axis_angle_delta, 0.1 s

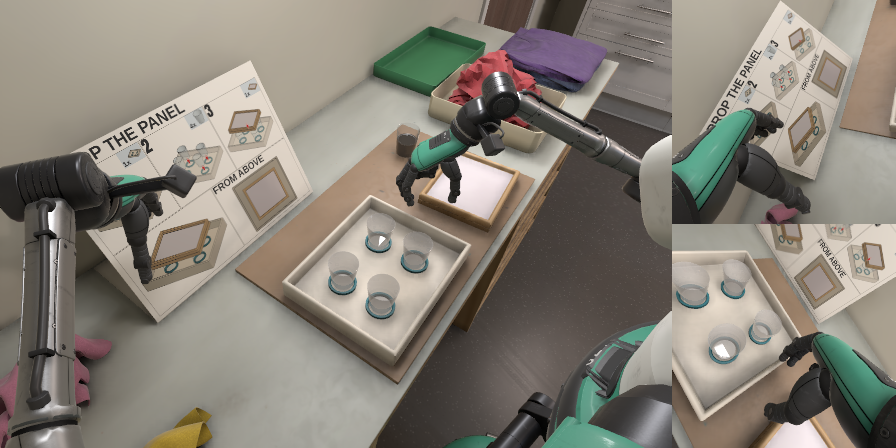R 490 -175 102, -15 -7 -99, 73 67 -16, 62, tips 15 8 125, 23 85 126, 6 85 126, -10 41 66, -21 39 59. L 607 297 214, 1 -1 -100, -88 48 -1, 96, tips 15 12 123, 21 -106 124, 4 -106 125, -13 -107 122, -28 -104 102. Camera 149 355 666, 52 -45 -73, -64 -77 2

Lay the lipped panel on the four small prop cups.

right position: 2.7 -4.6 0.0; rotation: -0.34 0.40 -0.85 9.4; gripper: 6.2; thumb: 0.0 0.0 0.0; index: 0.0 0.0 0.0; middle: 0.0 0.0 0.0; ring: 0.0 0.0 0.0; little: 0.0 0.0 0.0
left position: 0.0 0.0 0.0
